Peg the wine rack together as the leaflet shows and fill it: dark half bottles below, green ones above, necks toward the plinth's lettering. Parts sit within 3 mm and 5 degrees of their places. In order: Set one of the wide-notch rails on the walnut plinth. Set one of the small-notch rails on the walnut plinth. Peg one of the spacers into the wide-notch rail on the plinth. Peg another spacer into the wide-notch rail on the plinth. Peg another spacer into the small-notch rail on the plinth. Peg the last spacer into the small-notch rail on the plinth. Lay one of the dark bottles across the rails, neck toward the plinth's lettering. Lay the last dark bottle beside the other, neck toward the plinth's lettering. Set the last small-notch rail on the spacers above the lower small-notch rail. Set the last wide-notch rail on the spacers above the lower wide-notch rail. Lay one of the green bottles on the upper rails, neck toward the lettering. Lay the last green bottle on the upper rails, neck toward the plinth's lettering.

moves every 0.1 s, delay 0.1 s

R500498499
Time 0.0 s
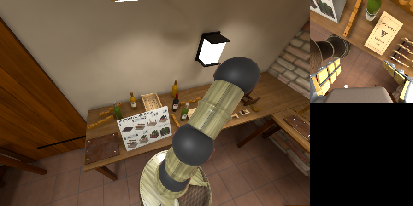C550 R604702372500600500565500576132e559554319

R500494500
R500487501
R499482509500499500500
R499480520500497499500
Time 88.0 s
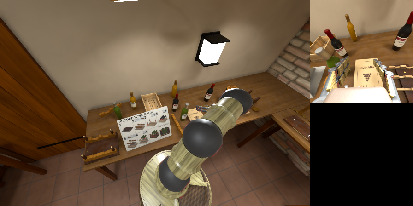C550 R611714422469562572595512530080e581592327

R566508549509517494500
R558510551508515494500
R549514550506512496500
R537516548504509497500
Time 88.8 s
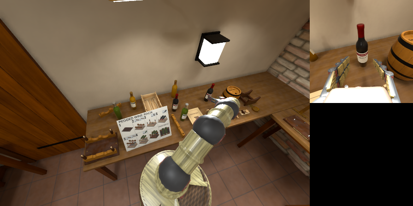C550 R650725460498551586600501502080e592625342

R499509517
R499505509
hold
hold
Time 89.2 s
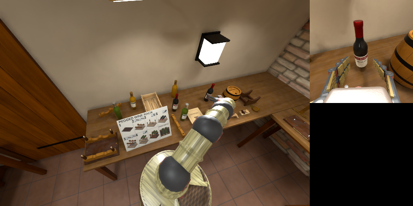C550 R651729468499550586600501501080e591633346

hold
hold
hold
R498499498
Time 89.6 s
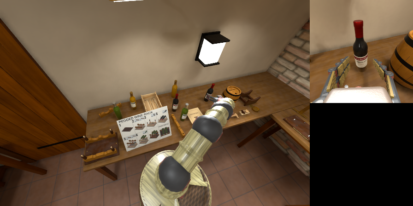C550 R651729468500550587600500500080e591633347

hold
hold
R499498498
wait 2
R499496502
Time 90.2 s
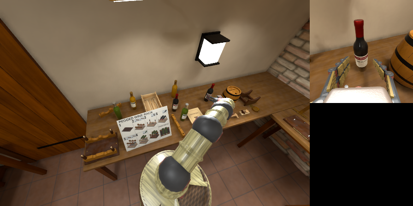C550 R650730468500550587600500500080e591633346

R498495506500500499500
R498497512
R498502517
R499507521
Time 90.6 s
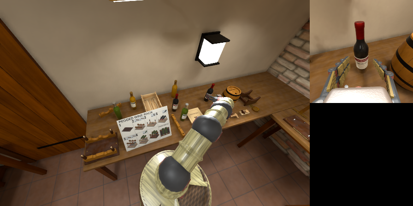C550 R650729471500550587600500500080e591634348

R499511523
R499512523
R499510520501500499460
R499506514501501499460
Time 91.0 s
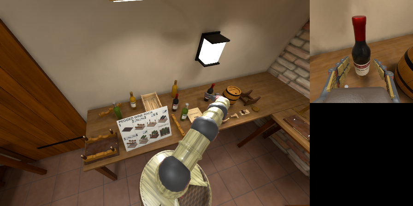C550 R650734480500550586600500501080e591644353

R499503508500501500460
hold
R499499498500500500460
R500498497501500500460
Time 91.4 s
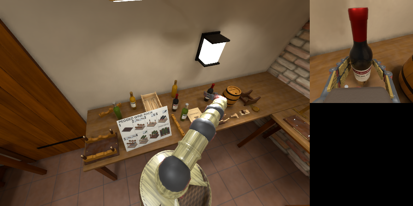C550 R650736485500551586600499500073e590650355

R500498498501500500460
R499498498500500500460
R499498498500500499490
R499498498500500500490
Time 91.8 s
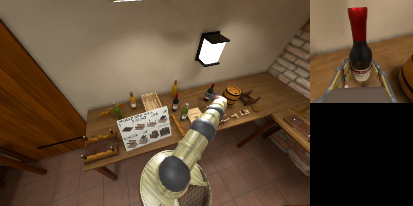C550 R650736485500550587600500500058e590651355

R499498498500500500490
hold
R499497498
R499490498
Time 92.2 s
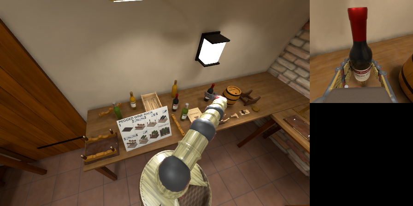C550 R650736485500550587600500500058e590651355

R498481498
R496466497
R493454495500499499500
R485445489499497499500
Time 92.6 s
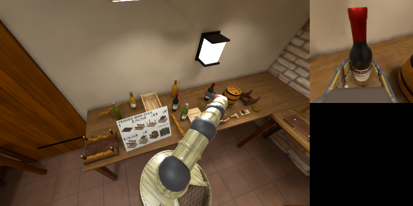C550 R649732484500550586600500500058e589645353

R476442484497494499500
R465441479494491499500
R454444475492488498500
R444448470489484497500
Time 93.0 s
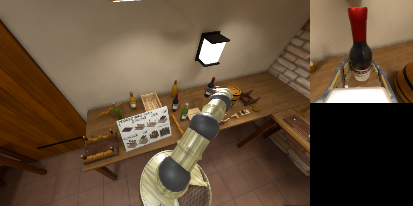C550 R640712479495554584600498507058e585619351

R437452466486479495500
R433458464484476493500
R431463463484475492500
R429468463484474491500
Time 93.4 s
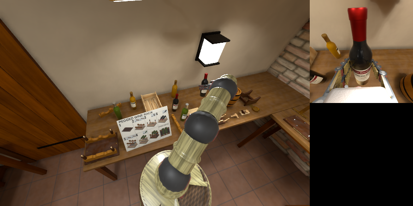C550 R616694466480570569594494533058e575591346

R429469463484474490500
R428472463485474488500
R426475462487474487500
R425477463489474486500
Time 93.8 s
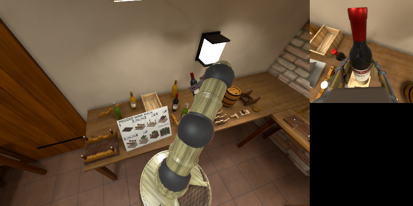C550 R587683451472586543576492565058e560572341

R425479464490474486500
R425481465491473485500
R425483466492473485500
R425485467494473485500
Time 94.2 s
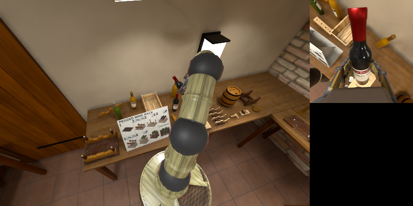C550 R557677437480596521545490589058e542559335

R424487467496473485500
R423488467498473485500
R423489468499472485500
R424491468500472486500
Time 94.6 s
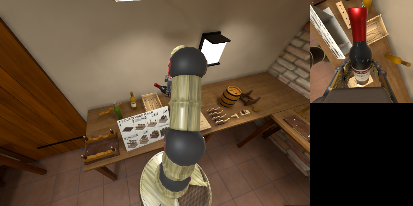C550 R526673424497599511506489599058e525551325

R424493467501472487500
R424494466503472488500
R425495465504472489500
R426496464504471490500
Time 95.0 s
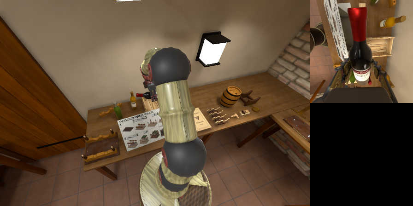C550 R495671411513598515465490593058e511547315

R426497462504471491500
R426499460505471492500
R427499459505471493500
R429502457505470494500
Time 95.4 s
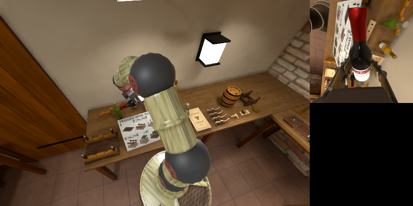C550 R465671396518594529429492570058e502546306

R429505457505470495500
R431511456505470496500
R433517456505470497500
R437527457504469498500
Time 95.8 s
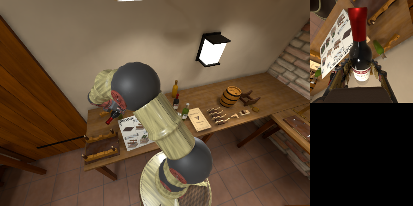C550 R435674379511589543406496533058e493547299

R441536459503470499500
R450549463502473499500e459525502
R458558469502477499500e455531505
R470563477501482500500
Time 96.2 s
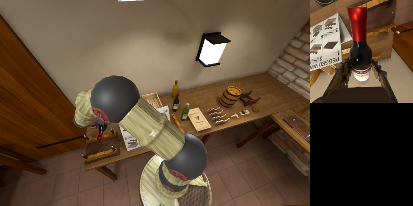C550 R411690362495587550400499492058e480555296

R481563484500488500500
R491556491500493501500
R497550494500496501500
R499540497500498501500
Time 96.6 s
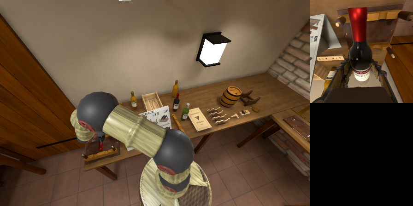C550 R401716355487586549404501473058e466570298

R501533499500499501500
R501523501
R503516501
R503506501
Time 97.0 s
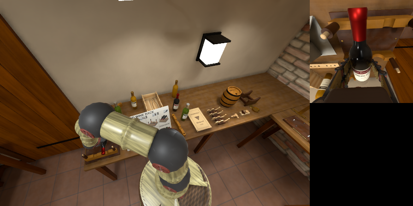C550 R400732353485586548405500470058e461582300

hold
hold
hold
hold
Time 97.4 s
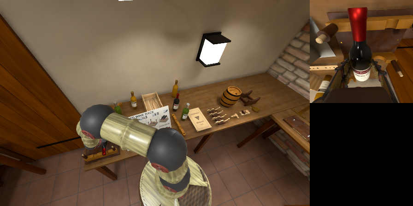C550 R400734354484586548405499470058e461584300

hold
R502497501501500500500
R503496502
hold
hold
